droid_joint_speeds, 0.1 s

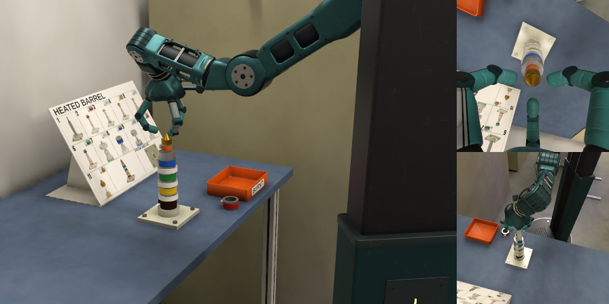R joints -61 47 60 -42 -109 -95, 392 423 231, 0 -1 -100, -79 62 0, 43, tips 0 -32 139, 25 15 135, -25 14 135. Torso joints 840. Base. Camera -1011 436 652, 94 -11 -32, -12 -99 0

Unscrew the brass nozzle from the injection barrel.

[0.00, 0.10, -0.49, 0.07, 0.03, 0.52, 0.68, 0.000, 0.000, 0.000, 0.000, 0.000, 0.000, 0.000, 0.000, 0.000, 0.000, 0.000, 0.000, 0.00]
